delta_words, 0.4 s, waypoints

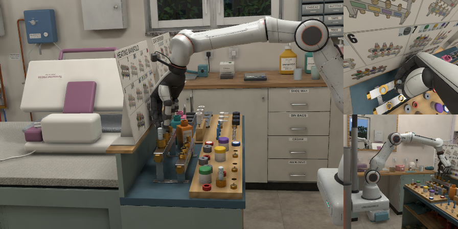R -51 395 1403, -1 92 -40, -51 34 79, 13, tips 22 50 177, 34 82 178, 9 85 178, -14 57 94, -30 55 85. Base. Camera 1435, -1 25 97, 100 5 0

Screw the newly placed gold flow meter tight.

R right 2 near 2 cw 27 close 13t501510498i500495499m500494498r500500493l502502493 B500500500
